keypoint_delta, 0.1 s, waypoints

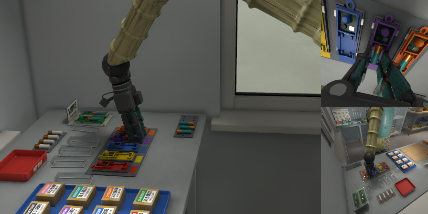R -102 621 1437, 22 97 -4, 18 0 98, 23. Base. Camera 655, -1 35 94, 100 4 0

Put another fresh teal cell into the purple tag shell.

R500490500501501505499501496 B500500500
